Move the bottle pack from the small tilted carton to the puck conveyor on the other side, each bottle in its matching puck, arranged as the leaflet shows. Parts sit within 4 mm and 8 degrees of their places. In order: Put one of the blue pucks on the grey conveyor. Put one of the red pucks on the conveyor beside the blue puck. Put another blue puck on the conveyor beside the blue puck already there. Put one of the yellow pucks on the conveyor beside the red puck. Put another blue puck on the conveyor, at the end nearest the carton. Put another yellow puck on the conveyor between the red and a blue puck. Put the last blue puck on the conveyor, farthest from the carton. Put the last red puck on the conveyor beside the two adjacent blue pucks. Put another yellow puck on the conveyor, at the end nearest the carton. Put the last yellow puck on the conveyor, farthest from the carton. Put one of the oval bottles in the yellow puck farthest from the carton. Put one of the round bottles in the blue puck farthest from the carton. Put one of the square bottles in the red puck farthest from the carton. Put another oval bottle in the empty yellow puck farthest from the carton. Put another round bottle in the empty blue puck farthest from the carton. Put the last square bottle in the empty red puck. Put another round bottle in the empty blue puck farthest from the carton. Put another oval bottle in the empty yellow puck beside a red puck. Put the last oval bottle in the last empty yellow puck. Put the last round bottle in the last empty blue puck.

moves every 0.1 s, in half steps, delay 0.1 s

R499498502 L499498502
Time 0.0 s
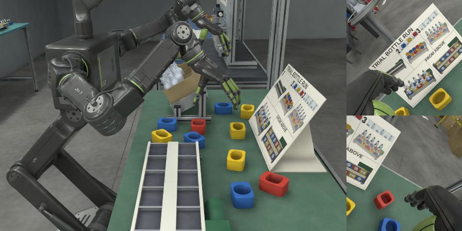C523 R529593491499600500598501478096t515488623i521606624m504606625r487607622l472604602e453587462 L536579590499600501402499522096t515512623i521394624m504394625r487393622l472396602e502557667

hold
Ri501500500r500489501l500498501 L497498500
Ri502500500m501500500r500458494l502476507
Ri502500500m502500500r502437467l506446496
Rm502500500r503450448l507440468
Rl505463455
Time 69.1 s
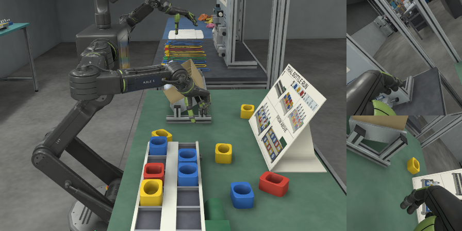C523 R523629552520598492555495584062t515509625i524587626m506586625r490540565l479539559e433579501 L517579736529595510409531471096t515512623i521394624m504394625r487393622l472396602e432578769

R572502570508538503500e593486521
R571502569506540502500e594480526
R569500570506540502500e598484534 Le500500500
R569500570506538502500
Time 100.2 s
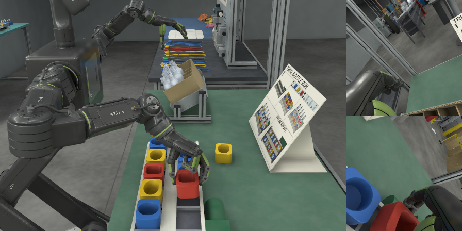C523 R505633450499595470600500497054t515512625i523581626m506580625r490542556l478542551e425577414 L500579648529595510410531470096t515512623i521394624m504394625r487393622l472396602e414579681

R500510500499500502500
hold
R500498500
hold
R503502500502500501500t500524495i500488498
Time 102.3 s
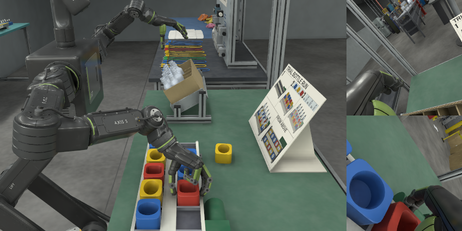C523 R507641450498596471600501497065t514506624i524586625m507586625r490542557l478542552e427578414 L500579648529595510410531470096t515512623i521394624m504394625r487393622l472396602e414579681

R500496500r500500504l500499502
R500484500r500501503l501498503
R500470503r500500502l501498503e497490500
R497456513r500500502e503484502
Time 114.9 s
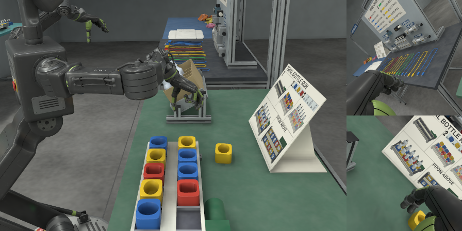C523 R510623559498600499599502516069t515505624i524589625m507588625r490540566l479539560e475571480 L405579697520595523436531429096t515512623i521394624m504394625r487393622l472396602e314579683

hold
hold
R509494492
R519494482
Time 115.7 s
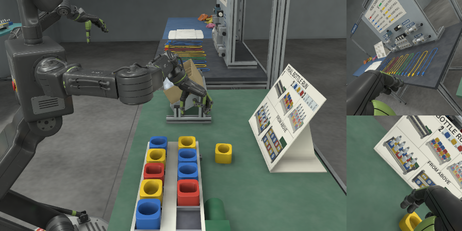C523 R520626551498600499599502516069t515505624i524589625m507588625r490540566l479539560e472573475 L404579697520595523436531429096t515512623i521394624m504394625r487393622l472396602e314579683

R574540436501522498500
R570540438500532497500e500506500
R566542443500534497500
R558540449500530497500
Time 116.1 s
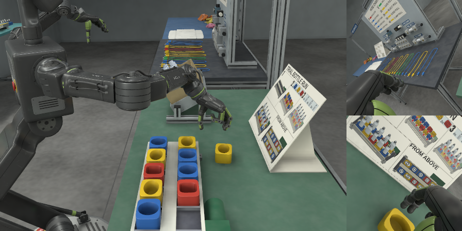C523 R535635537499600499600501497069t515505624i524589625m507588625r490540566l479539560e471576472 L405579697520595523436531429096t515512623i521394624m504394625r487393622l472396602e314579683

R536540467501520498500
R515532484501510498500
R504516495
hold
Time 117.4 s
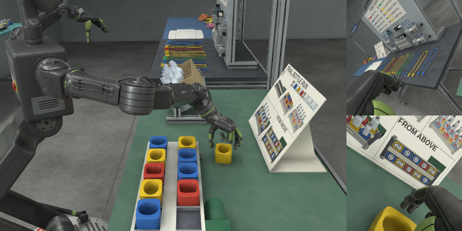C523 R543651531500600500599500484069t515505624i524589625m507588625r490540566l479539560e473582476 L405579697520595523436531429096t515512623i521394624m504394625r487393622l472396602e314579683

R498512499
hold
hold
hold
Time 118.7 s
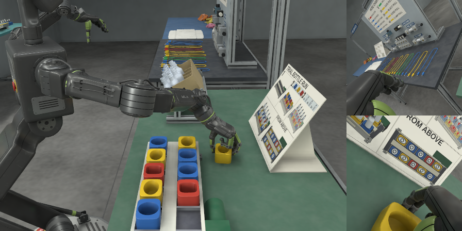C523 R543654530500600500599500484054t515512625i524581626m506581626r491540563l479539557e473583476 L405579697520595523436531429096t515512623i521394624m504394625r487393622l472396602e314579683

R482444452500498500500l500500498
R475438429t501524496r500500497l500500498
R472438416500498500500
R469442414499496502500r499501497l500501498
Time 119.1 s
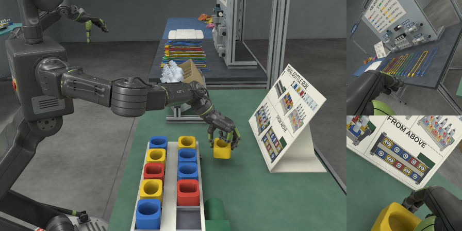C523 R539644521500600500599500485054t515512625i524581625m506581625r491540560l479540554e467579467 L405579697520595523436530429096t515512623i521394624m504394625r487393622l472396602e313579683

R470444412
R470446412500498500500
R470448412500496500500r500501499l500501498
R470450410
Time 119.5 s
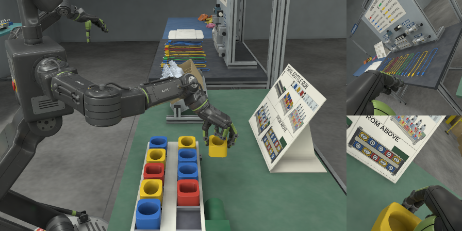C523 R533632502500600500599500487054t515512625i524581625m506581625r490541557l478541552e452579453 L404579697520595523436531429096t515512623i521394624m504394625r487393622l472396602e313579683

R470452410499496502500
R469456407r500502499
R468460405500496500500e436522475
R468464405
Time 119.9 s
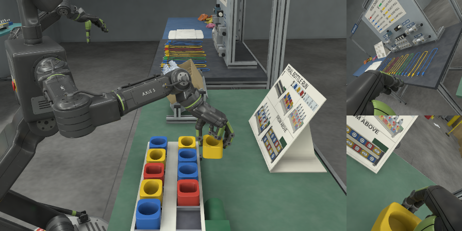C523 R526622482499600499599501490054t515512625i524581625m506581625r490542556l478542551e437581445 L404579697520595523436531429096t515512623i521394624m504394625r487393622l472396602e313579683

R468468405500496500500
R468474403
R468480403499498502500
R469488401499496502500e459518493
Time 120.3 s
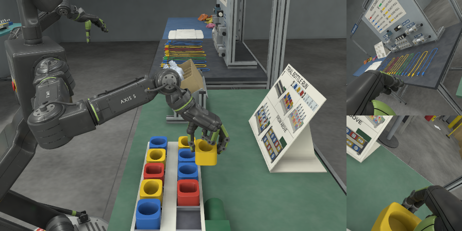C523 R518615461500600500600500493054t515512625i524581625m506581625r490543556l478542551e424586441 L404579697520595523436531429096t515512623i521394624m504394625r487393622l472396602e314579683

R467498400e463520496
R468516405499498502500e464518497
R470534410497498500500
R476556427498496499500
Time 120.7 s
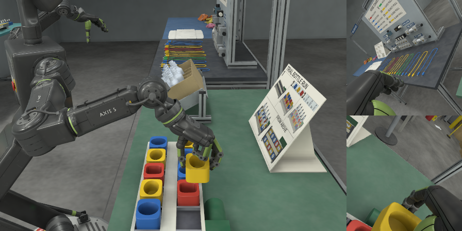C523 R510615439499600500600501495054t515512625i524581625m506581625r490543556l478542551e416589440 L404579697520595523436531429096t515512623i521394624m504394625r487393622l472396602e314579683

R485574452
R493570474
R497552490
R500530500e496512502
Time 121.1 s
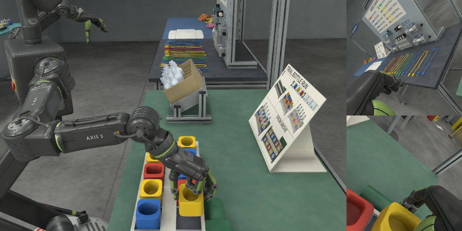C523 R506630427500600499600500497054t515512625i524581625m506581625r490543556l478542551e410592440 L404579696520595523436531429096t515512623i521394624m504394625r487393622l472396602e313579683

hold
R502500504
R500498503
hold
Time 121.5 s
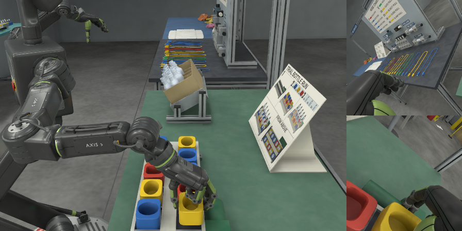C523 R506634427500600499600500497054t515512625i524581625m506581625r490543556l478542551e410594440 L404579697520595523436531429096t515512623i521394624m504394625r487393622l472396602e314579683

hold
hold
R502496507
hold
R502498504
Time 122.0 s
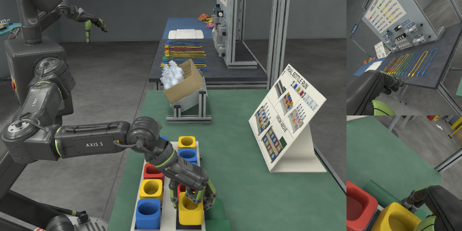C523 R506634427500600499600500497054t515512625i524581625m506581625r490543556l478542551e410594440 L404579696520595523436531429096t515512623i521394624m504394625r487393622l472396602e314579683

hold
hold
R496508505
R492518507
R492520504
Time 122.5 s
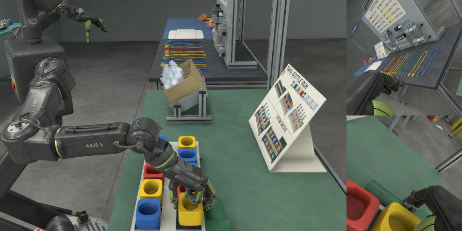C523 R506636427500600499600500497054t515512625i524581625m506581625r490543556l478542551e409594440 L404579697520595523436531429096t515512623i521394624m504394625r487393622l472396602e313579683

R498516503
R500514503
R502510501
R502504501
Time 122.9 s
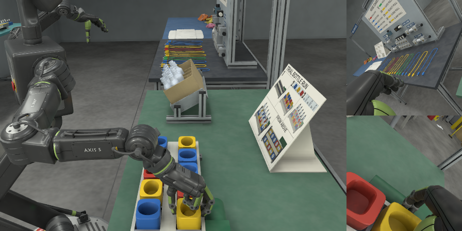C523 R505640428500600499600500496054t515512625i524581625m506581625r490543556l478542551e408595440 L404579697520595523436531429096t515512623i521394624m504394625r487393622l472396602e313579683

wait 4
R502500501
hold
hold
R500502503t501512499i500494500m500493499
Rt500499500i500499500m500499500
Rt500498500i500502500m500502500
R502502501t500496500i500504500m500504500
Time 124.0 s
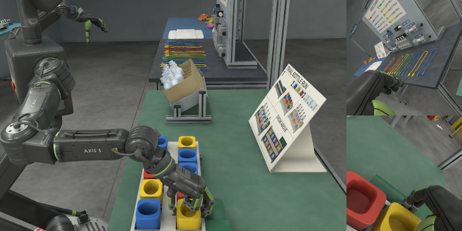C523 R505640428500600499600500496056t515510625i524581625m506581626r490543556l478542551e408595440 L404579697520595523436531429096t515512623i521394624m504394625r487393622l472396602e314579683

Rt500494500i500507500m500507500r500499502l500499501
Rr500496504l501498505
Rt500497500i500503500r500499505l500499504
Rr500499503l500499503
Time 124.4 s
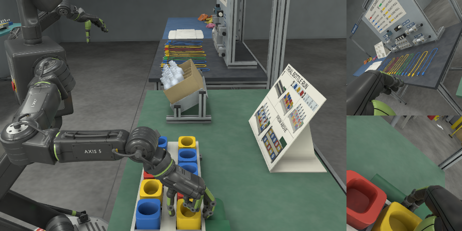C523 R505641427500600499600500496069t515505625i524588625m506588626r490541559l479540554e408595440 L404579697520595523436531429096t515512623i521394624m504394625r487393622l472396602e314579683

R500492503t500501500r500501504l500499504
R500484503l501499504
R502472501r500501503
R502460501r500500502
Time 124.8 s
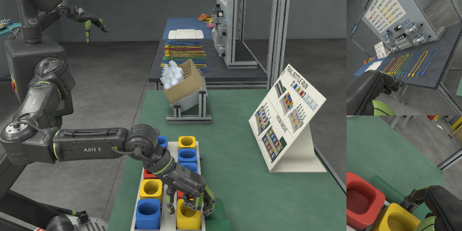C523 R505638428500600499600500496069t515505625i524588625m506589625r490541563l479539558e408595440 L404579697520595523436531429096t515512623i521394624m504394625r487393622l472396602e314579683

R500458503l500500501
R502466504r500499501e506498499
R502480501r500499501e507504501
R502492501e504504501
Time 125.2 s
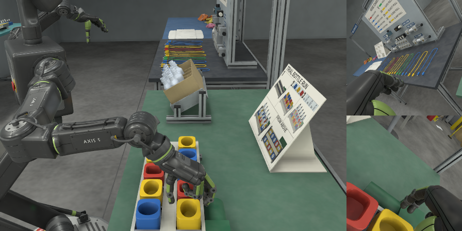C523 R505631428500600499600500497068t515505625i524588625m506589625r490541565l479539559e408593440 L404579697520595523436531429096t515512623i521394624m504394625r487393622l472396602e314579683

Re503498500
hold
hold
R501484508t500511500i500489500m500488500
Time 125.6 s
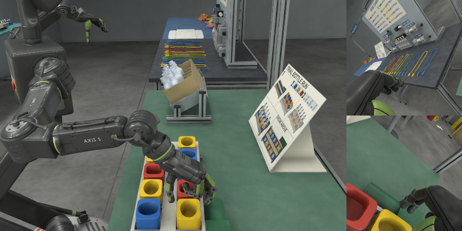C523 R505630428500600499600500497068t515505625i524588625m506589625r490540566l479539559e409594440 L404579697520595523436531429096t515512623i521394624m504394625r487393622l472396602e313579683

R499468520
R496456543t500510500i500489500m500488500
R494452569t500510500
R491458592i500495500m500494500
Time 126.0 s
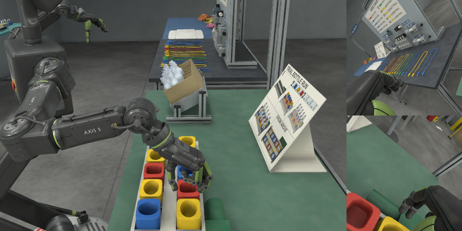C523 R505623434500600499600500497045t515516625i524576626m506576626r490540566l479539559e408592439 L404579696520595523436531429096t515512623i521394624m504394625r487393622l472396602e313579683

R491470605t500503500i500495500e503498500
R491480611t500501499i500498499m500498499e510500500
R491486611502498501500t501509498i499494499m500495498r500500499l500500499e516496500
R491488611t500504499i500498499m500498499r499500500l501500500e521490499
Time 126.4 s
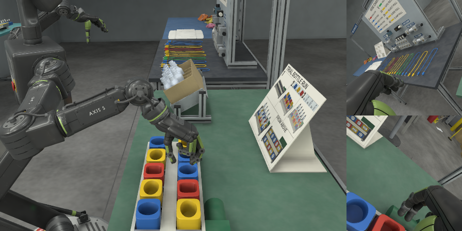C523 R502617456500600499600500496034t515522624i524571625m506571625r490540566l479539559e409591439 L404579697520595523436531429096t515512623i521394624m504394625r487393622l472396602e314579683

R491488611t501510498i499495499m500495499r500500498l501501498e533488501
R491488608t500496501i500502501m500502501r500500501l500500501e543486504
R491490611l500500501e550484504
R491490611e562482509
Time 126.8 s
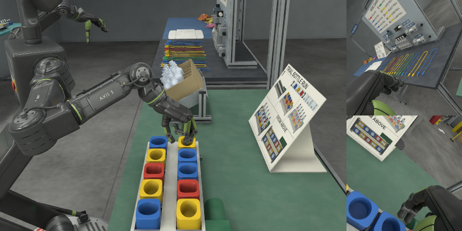C523 R500615480499600499600501497026t515528623i523569625m506568625r490540565l479539559e415589439 L404579697520595523436531429096t515512623i521394624m504394625r487393622l472396602e314579683

R490488609
R490488609500498500500
R490488609500496497500
R490490609499492494500
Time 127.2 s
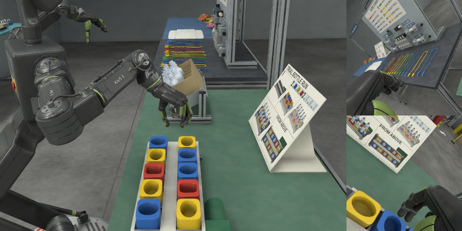C523 R498613504500600498600500498032t515524624i523570626m506570625r490540566l479539560e430584442 L404579697520595523436531429096t515512623i521394624m504394625r487393622l472396602e314579683

R490490609498488493500
R487490610496484492500
R487488610496482489500
R488488608497480488500
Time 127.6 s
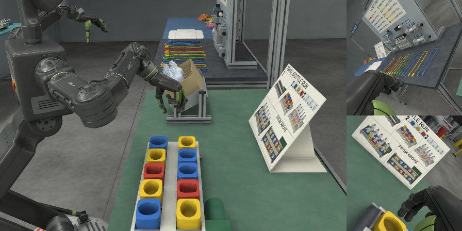C523 R496610528506600496600494508032t515524624i523570626m506570625r490540566l479539560e450578452 L404579697520595523436531429096t515512623i521394624m504394625r487393622l472396602e314579683

R488490608494478488500e582466580
R488490608494478488500
R487486610494478485500
R485488608494478485500
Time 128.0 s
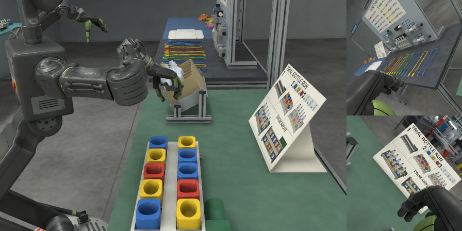C523 R494608552517598494596485524032t515524624i523571626m506570625r490540566l479539560e469571470 L404579697520595523436531429096t515512623i521394624m504394625r487393622l472396602e314579683

R487490607496476486500
R488490605496476486500e537476601
R487488607494476485500e530474603
R486488604495478483500e521480606
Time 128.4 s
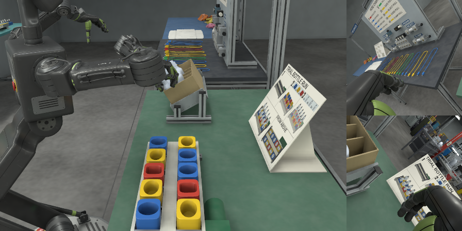C523 R492606576529596493588476541032t515524624i523571626m506570625r490540566l479539560e480566493 L405579697520595523436531429096t515512623i521394624m504394625r487393622l472396602e314579683

R486490604497478485500e513484600
R486490604496478486500
R486488604496478486500
R488488605496480486500
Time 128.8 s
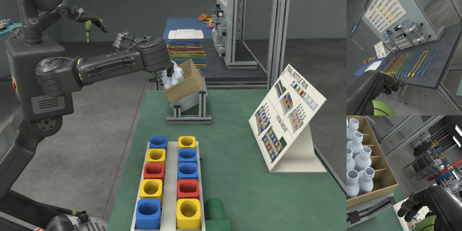C523 R490604600540592494577470556032t515524624i523571626m506570625r490540566l479539560e483562516 L404579697520595523436531429096t515512623i521394624m504394625r487393622l472396602e314579683

R489490604496482489500e487490590
R491496598497484490500e484494582
R496500586499486492500e482500570
R501508560499490494500
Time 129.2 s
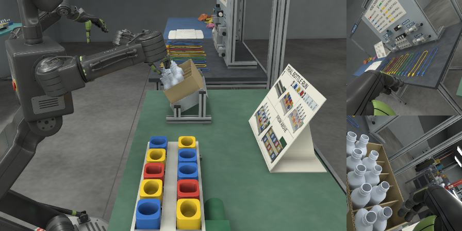C523 R488602622548588497567466566032t515524624i523571626m506570625r490540566l479539560e481560536 L404579697520595523436531429096t515512623i521394624m504394625r487393622l472396602e314579683

R508512532501494496500
R507510511
hold
R500498497
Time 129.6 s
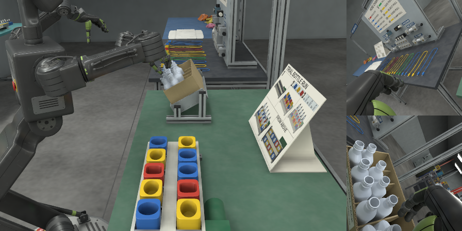C523 R489605629550587498563465569032t515524624i523571626m506570625r490540566l479539560e479562542 L405579697520595523436531429096t515512623i521394624m504394625r487393622l472396602e314579683

hold
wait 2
R499498494
R499496492
hold
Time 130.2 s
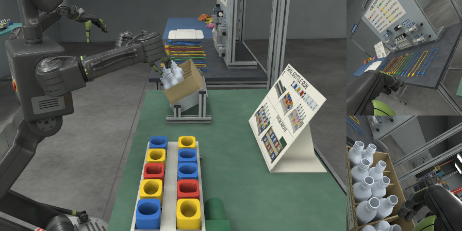C523 R489605629550587498563465569032t515524624i523571626m506570625r490540566l479539560e479562542 L404579697520595523436531429096t515512623i521394624m504394625r487393622l472396602e314579683

hold
hold
R507502498
R515508497497502500500
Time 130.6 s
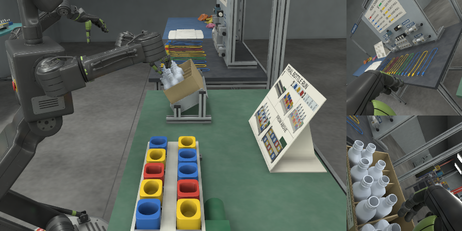C523 R489604629550587499563465569032t515524624i523571626m506570625r490540566l479539560e479562542 L404579697520595523436531429096t515512623i521394624m504394625r487393622l472396602e314579683

R524522496
R525534497
R521534496
R512522497
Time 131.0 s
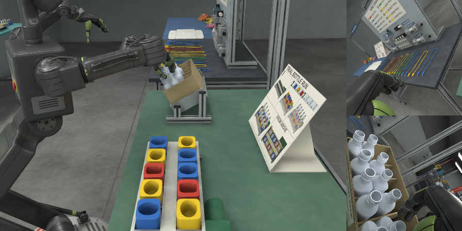C523 R494610629550587497564466569032t515524624i523571626m506570625r490540566l479539560e480565541 L405579697520595523436531429096t515512623i521394624m504394625r487393622l472396602e314579683

R505510497
hold
hold
hold
Rt500505500i500494500m500495500
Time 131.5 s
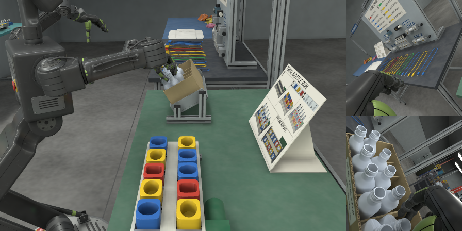C523 R495613629550587497564466569032t515524624i523571626m506570625r490540566l479539560e481567541 L404579697520595523436531429096t515512623i521394624m504394625r487393622l472396602e314579683

hold
Rt500505500i500494500m500495500
Rt500504500i500494500m500495500
Rt500504500i500494500m500495500
